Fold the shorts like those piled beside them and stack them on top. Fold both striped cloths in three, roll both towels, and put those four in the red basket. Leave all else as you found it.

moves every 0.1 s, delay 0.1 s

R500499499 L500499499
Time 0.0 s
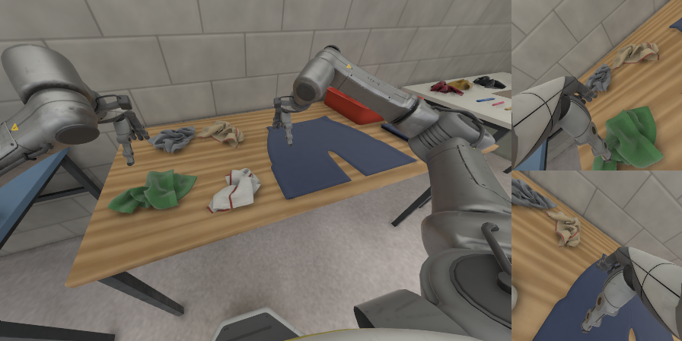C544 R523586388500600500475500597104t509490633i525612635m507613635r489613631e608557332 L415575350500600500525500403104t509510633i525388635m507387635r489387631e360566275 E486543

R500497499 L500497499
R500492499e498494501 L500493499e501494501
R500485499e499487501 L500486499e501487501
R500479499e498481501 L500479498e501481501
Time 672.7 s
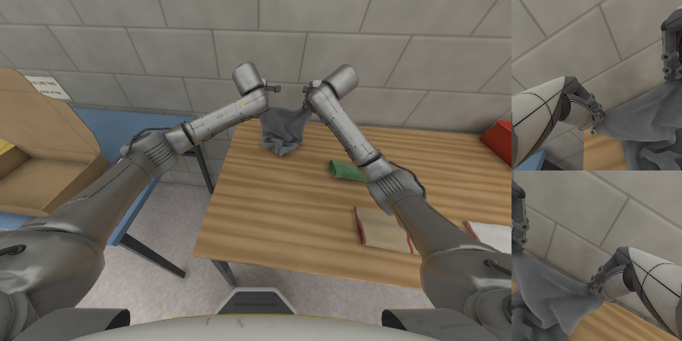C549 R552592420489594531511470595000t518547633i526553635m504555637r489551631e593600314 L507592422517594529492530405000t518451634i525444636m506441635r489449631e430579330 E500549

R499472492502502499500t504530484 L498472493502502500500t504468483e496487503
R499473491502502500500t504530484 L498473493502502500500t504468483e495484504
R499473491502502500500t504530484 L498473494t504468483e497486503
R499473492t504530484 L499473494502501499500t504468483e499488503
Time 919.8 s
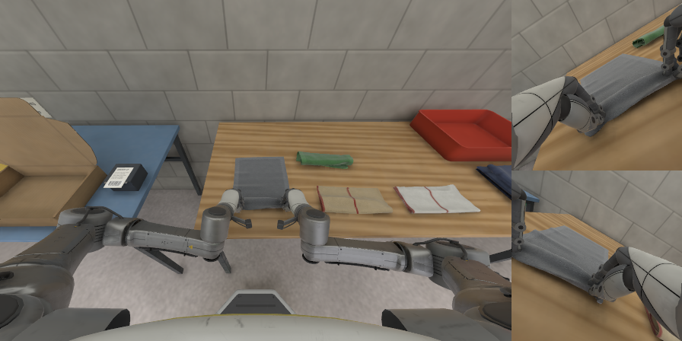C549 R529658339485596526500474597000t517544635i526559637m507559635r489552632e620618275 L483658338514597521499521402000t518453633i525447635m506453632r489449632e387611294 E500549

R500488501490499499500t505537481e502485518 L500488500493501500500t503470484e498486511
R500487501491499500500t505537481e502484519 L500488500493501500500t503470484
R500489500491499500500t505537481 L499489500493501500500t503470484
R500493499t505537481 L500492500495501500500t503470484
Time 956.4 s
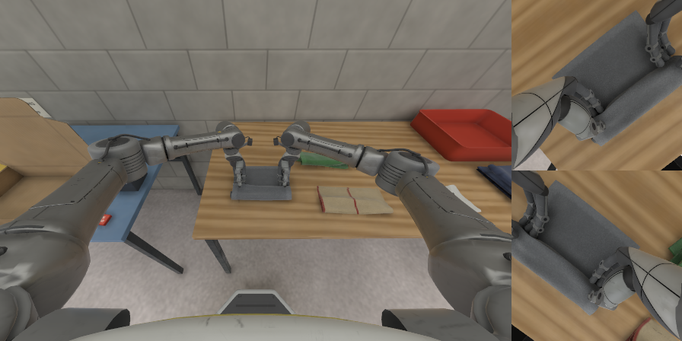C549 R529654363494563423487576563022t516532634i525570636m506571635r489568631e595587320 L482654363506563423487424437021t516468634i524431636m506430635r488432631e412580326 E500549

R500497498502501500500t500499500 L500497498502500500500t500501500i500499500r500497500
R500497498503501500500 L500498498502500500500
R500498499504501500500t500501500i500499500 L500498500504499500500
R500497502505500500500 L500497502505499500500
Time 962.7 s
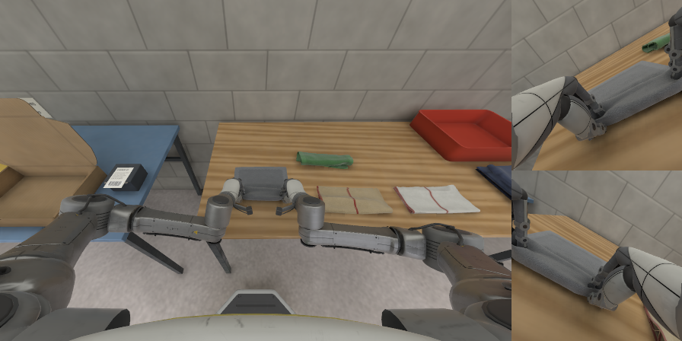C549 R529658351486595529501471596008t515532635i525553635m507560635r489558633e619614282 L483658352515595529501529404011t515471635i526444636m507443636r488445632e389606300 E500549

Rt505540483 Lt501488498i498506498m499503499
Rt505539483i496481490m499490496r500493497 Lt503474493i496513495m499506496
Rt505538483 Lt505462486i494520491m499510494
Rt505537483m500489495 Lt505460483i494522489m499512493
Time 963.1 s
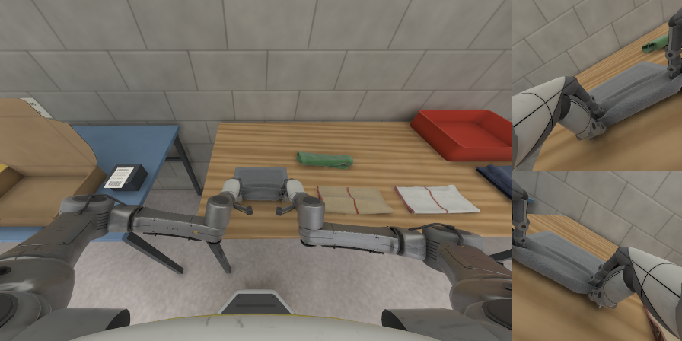C549 R529658351486595529501471596005t516536634i526556636m506559635r489555632e619614282 L483658352515595529501529404007t515468635i525446636m507444636r488447632e389606300 E500549

Rt505537483i494478490 Lt505462484
Rt505538483 Lt505462484m499513494
Rt505538483 Lt505462484
Rt505538483m499489495 Lt505462483
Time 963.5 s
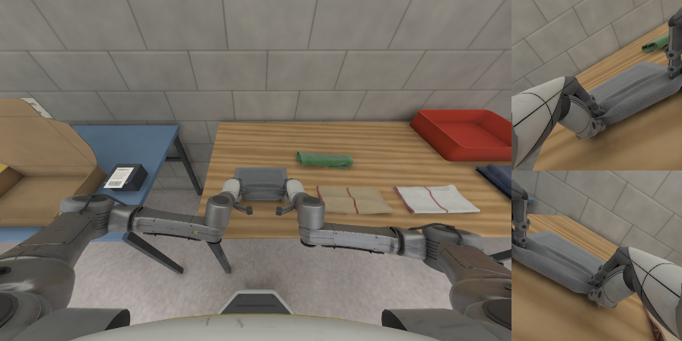C549 R529657351486595529501471596005t516536635i526555636m507559635r488553631e619614283 L483658352515595529501529404005t516466634i526446636m509444636r488446632e389606300 E500549

Rt505538483i493478490m498488495 Lt505462483m496514493
Rt505538483 Lt505462483
R500500500497499500500t505539483 L500500499497500500500t505462483
R501497501492499500500t505540482i493479490m500488494 L499497500492501500500t505462483
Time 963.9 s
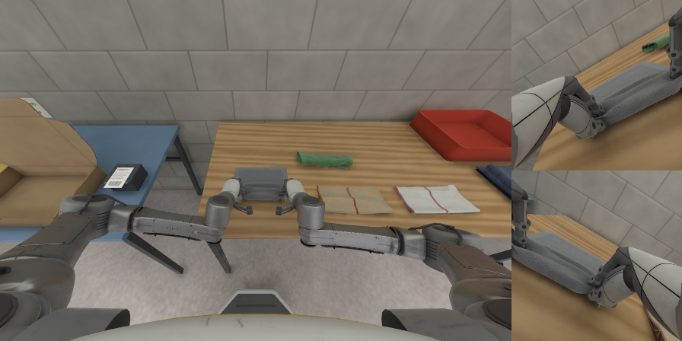C549 R529658351486595529501471596004t516536635i526554636m506558636r488553631e619614283 L483658352515595529501529404005t516466634i526446636m510444636r488446632e389606300 E500549

R501494501488498499500t505540482 L499494500488502501500t505462483r501507497
R501492499486498499500t505540482e503479520 L499492500486502501500t505462483e497478515
R501490499486498499500t505541482r500496498e503478521 L500490499486502501500t505462483
R501490499486498499500t505541482e502478520 L499489499486502500500t505461483
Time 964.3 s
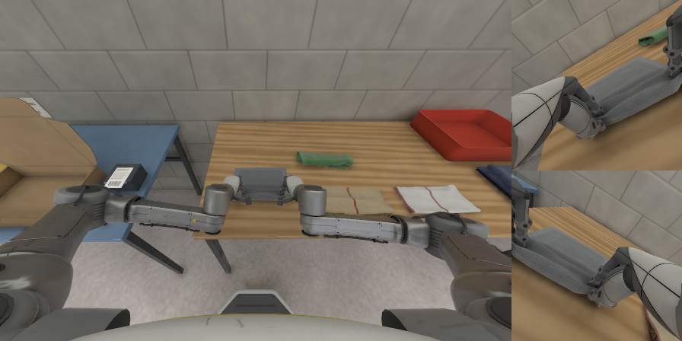C549 R529655350486598512499488599004t516536635i526554636m507558635r489551630e620608287 L483656351514598512498512401005t516466634i525446636m509445636r489448631e388601303 E500549

R500490501486498499500t505541482m499488495 L499490500486502500500t505461483
R500491503486498500500t505541481 L499492503486502501500t505461483
R501493505486498500500t505541481 L499493505486502501500t505461483
R501494506486497499500t506542481i493479490 L499493506486502501500t505460483
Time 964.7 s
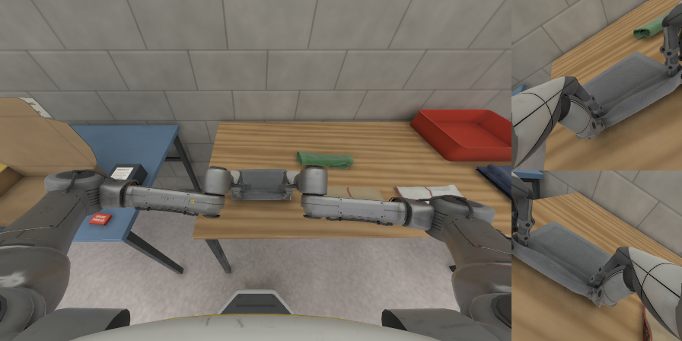C549 R529652350486599492496508600004t516535635i526553635m507557635r488550630e620600295 L483653351514599492495493400004t516467635i525447635m509446636r489449631e388592309 E500549

R501494505486497499500t506542481m498488495 L499493506485502501500t505460483
R501493505485498499500t506542481 L499494506485502501500t505460483
R501493506485498499500t506542481 L498494506486502501500t505460483
R501494506486498499500t506542480m500488494 L498494506486502501500t505460483e508480513
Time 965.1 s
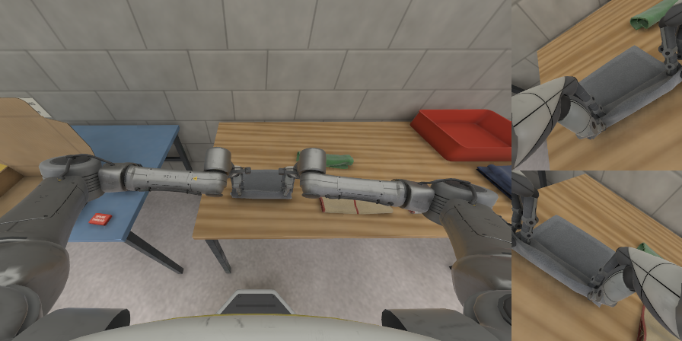C549 R529650352488595471493528596004t516535636i525553635m506556635r488549629e619593302 L483650353512595471493472404004t516467635i525447635m509446636r489449631e389584314 E500549

R501495507486498499500t506543480 L498495507486502501500t505460483e510481513
R501496508486498499500t506543481 L498496509486502501500t505460483m496513494
R502498510486498499500t506543481 L499498509486502500500t505459482
R502499510486498500500t506543480 L499498510486502500500t505459482
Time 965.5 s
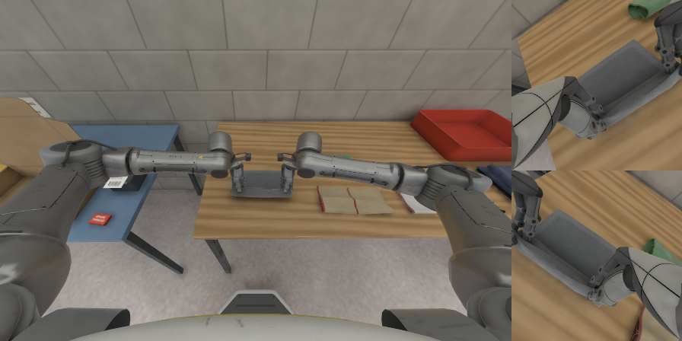C549 R529648354489587452491547588003t516535636i525553635m507556635r488549629e615587308 L483649355511587453491453412004t516467635i525447635m509447636r489449631e393577318 E500549

R501498510486498500500t506543480 L498498510486503501500t505459482
R501498509486498499500t506543480e481489518 L498499510486503501500t505459482
R501499509487497499500t506543480e479493517 L498499509486502501500t505459482
R502499510487497499500t506543480e478495516 L498499509486502501500t505459482
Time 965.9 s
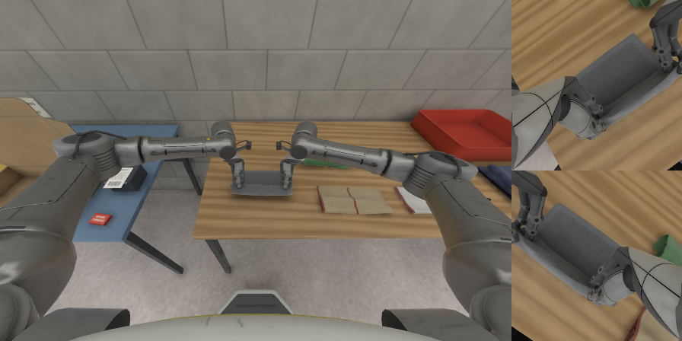C549 R529647357491576435489564576003t516535636i525553635m507555635r488548629e608583314 L483648358509576435488437424004t515467635i525448635m509447636r489450631e399574323 E500549

R501500509489498499500t506543480 L498500509489502501500t505459482
R502501509493499499500t506543480 L499501509493501501500t505459482
R502502509496499499500t506543480 L498502509496501501500t505459482
R502502509497499500500t506543480 L498502510497501501500t505459482
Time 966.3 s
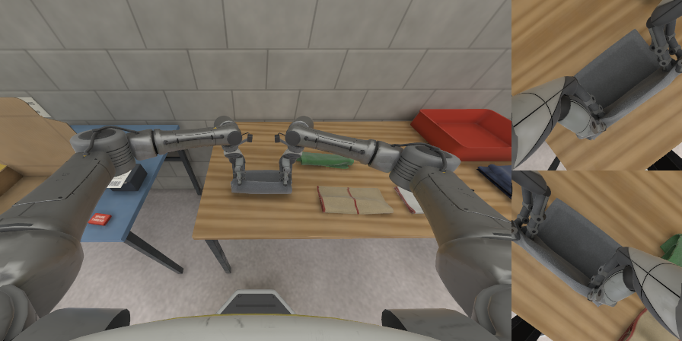C549 R529647360493566425488574567003t516535636i525553635m507555634r488548629e601581319 L483647361507566425487426434004t515468635i525448635m509447636r489450631e407574326 E500549

R502502510497499500500t506543480 L497503510498501501500t505459482
R502503510497499499500t506543480 L497503510498501500500t505459482
R501503510t506543480 L498503509497501500500t505459482
R502503510498500499500t506543480 L498503509497501501500t505459482
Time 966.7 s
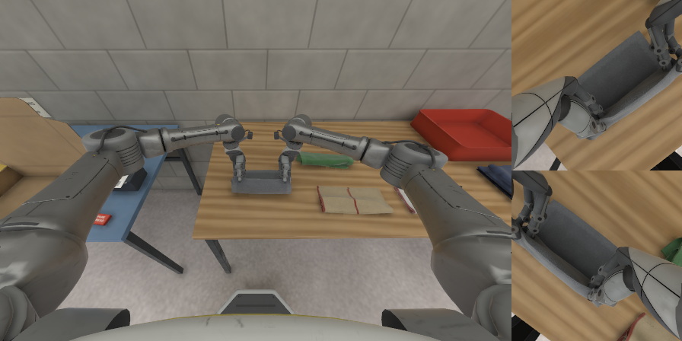C549 R529648364494563422487577563003t516535636i525553635m507555634r488548629e596582322 L483648365507563423486424437004t515468635i525448635m509447636r489450631e412575327 E500549

R502504509498500500500t506543480 L498503509498500501500t505459482
R502505508t506543480 L498504509t505459482
R502506508500499499500t506543480 L497506508t505459482
R502507507t506543480 L497506507t505459482
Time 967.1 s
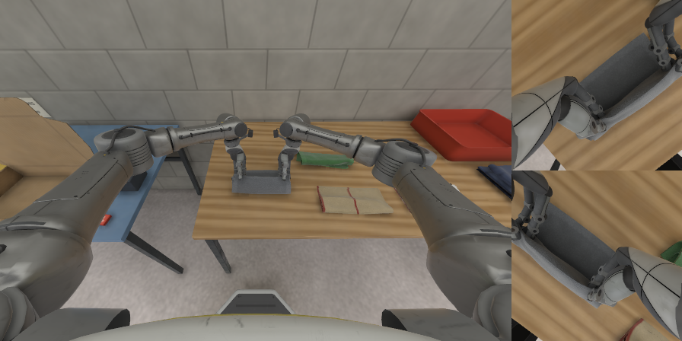C549 R529649368493561421487578561003t516535636i525553635m507555634r488548629e592582323 L483650369507561421487422439004t515468635i525448635m509447636r489450631e417576328 E500549

R502507507t506543480 L497507507t505459482
R502507508t506543480 L497506508t505459482
R502506508t506543480 L498506508t505459482
R502506507t506543480 L497506508t505459482
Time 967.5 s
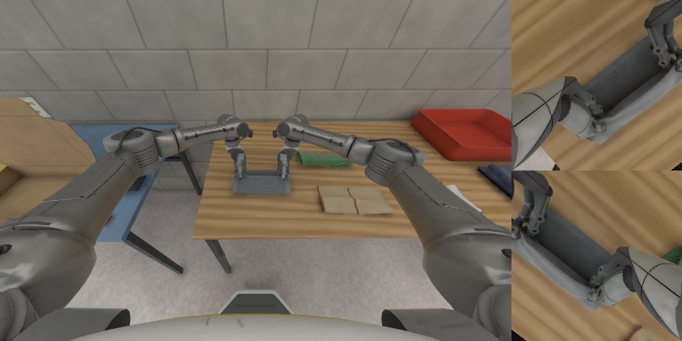C549 R529652372494561421487578561003t516535636i525553635m507555634r488548629e587583325 L483653372507561421487422439004t515468635i525448635m509447636r489450631e421577329 E500549

R502505505t506543480 L497505505t505459482
Rt506543480 L497503502t505459482
Rt506543480 Lt505459482
Rt506543480 Lt505459482
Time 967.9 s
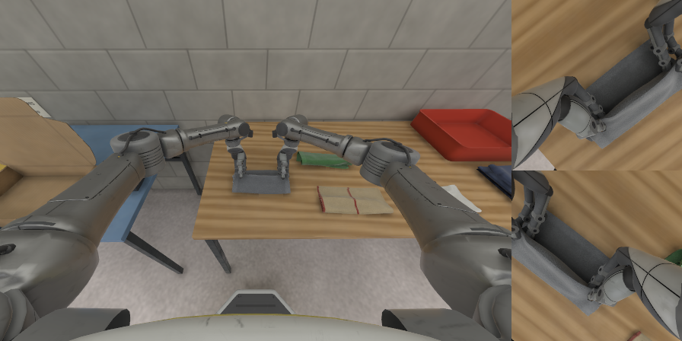C549 R529654373494561421487578561003t516535636i525553635m507555634r488548629e585583325 L483654374507561421487422439004t515468635i525448635m509447636r489450631e424578329 E500549

Rt506543480 Lt505459482
Rt505539483i495483491m498492496r500502501 L497499499t505462485i495516492m497509495r500501499
R503499498501500500500t502523491i499499499m499502499r500510502 L497498498501500501500t502477492i499502498m498499497r499492500
R502498497502500500500t500503497i500512500m500512500r500519502 L497498497502500500500t500496498i500487500m499486500r499483501
R502498497t499494498i499517500m500513500r500521502 L498498497502500500500t500503499i500483501m499484499r500479502
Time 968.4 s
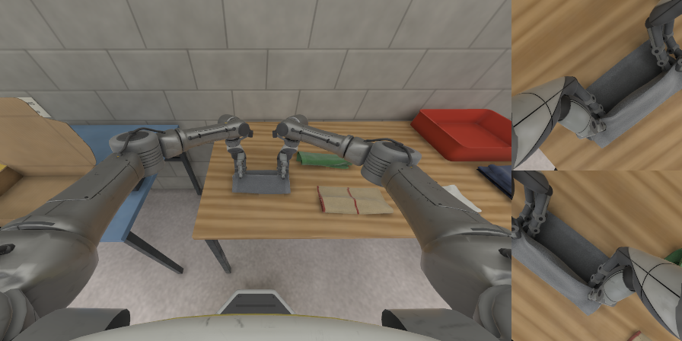C549 R529654373494562421487577562005t516537635i526557636m506559635r488554630e585583325 L483654374506562421487422438006t516466635i526445636m508443636r489445631e424578329 E500549

R501498497502501499500t499491500i499518500m500512501r500514501 L498498496502500500500t499507500i499484499m498486499r500484500
R501498497502501500500t498490500i499512499r500507500 L499497496502500500500t499507500i498487499r500493499
R500498496503500500500t499497500i500503499m500503500 L499498497502500500500t500503500i499496499m499497500r500499499
R500498496i500497499m500499500 L500498497502500500500i500501500m500501500e499496500
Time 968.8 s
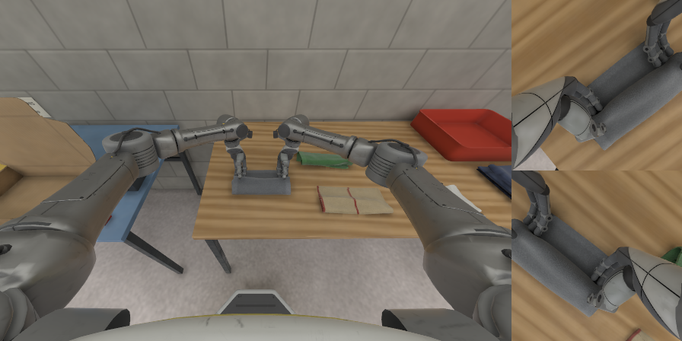C549 R529653373493564423487576564030t515528634i525575635m507573636r488572631e588583324 L482653373507564423487424436029t515471634i524426635m506427635r488427631e420578329 E500549

R500498498503500500500t500502501m500499500 L500498497503500500500t500499501i501503501
R500497501504501500500t500501500 L500496500505499500500
R500497503506501500500t500501500 L499497503506499500500t500499500
R500497503506501500500 L499497504506499500500m500500501
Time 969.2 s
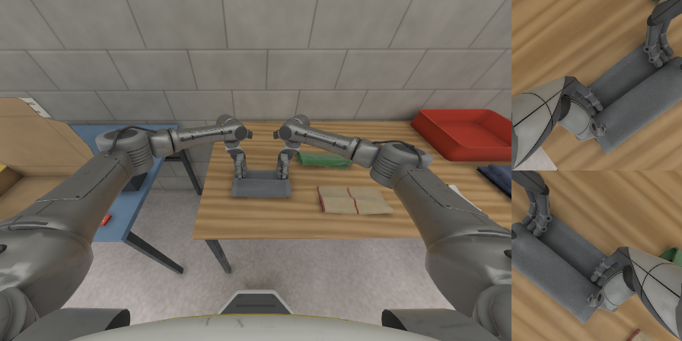C549 R529653373493568427488572568026t515529634i525572635m506572635r488572631e591583323 L482653374507568427487428432026t515471635i525428636m506428635r489428631e417576329 E500549

R500495502508501500500 L499494502508499500500
R500489499512502501500 L499489499512498499500
R501484497516502501500 L499484497516498499500
R501482495517503501500 L499483495517498499500
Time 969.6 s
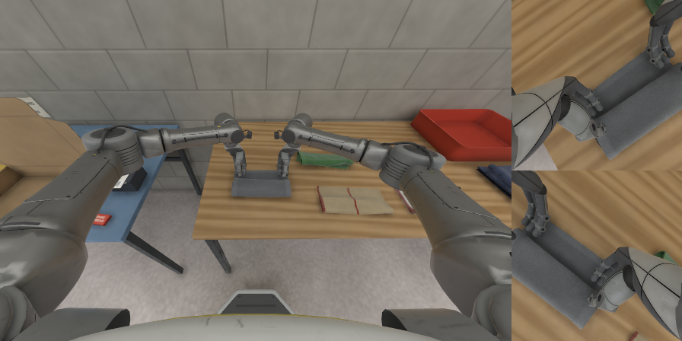C549 R529650374491577437489562578026t515530634i525572635m506572635r488573631e596583321 L482651375509577437489438422026t515470634i525428636m506428636r489428631e412574327 E500549

R500486493517503500500e523497488 L500486493517497499500
R500493490517502500500 L500493490516497499500
R500499487516502501500 L499498487516498499500
R500500486516502501500 L499501485516498499500
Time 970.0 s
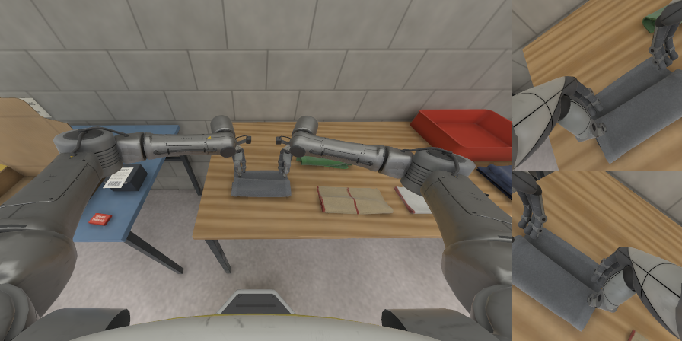C549 R529646373490590459491541591026t515530634i525572635m506572635r488573631e607582316 L482647373511590458491459409026t515470634i525428636m506428636r489428631e401573324 E500549

R500500486516503501500 L500500485517498499500
R500500486517502501500 L500501486516497499500
R500501486517502501500 L499502486516497499500e489517488
R500502486516502501500 L499502486516498499500
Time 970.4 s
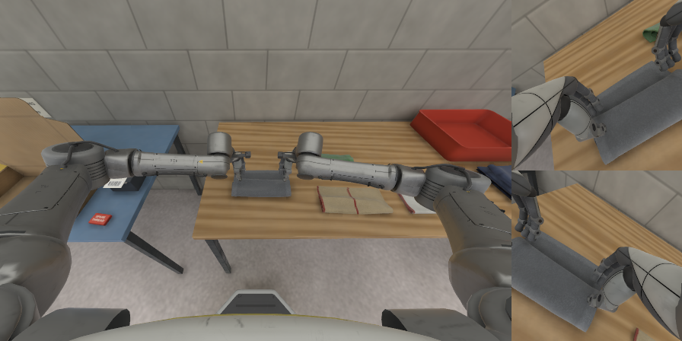C549 R529647368487598482494517598026t515530634i525572635m506572635r488573631e615587308 L482647369513597481494482402026t515470634i525428636m506428636r489428631e393578318 E500549

R500502487516503500500 L499502487517498500500
R500502487517503500500 L499503487517498500500
R500503487517502500500e504522481 L500503487517497499500
R500503487516502501500e503521480 L500503488516497499500
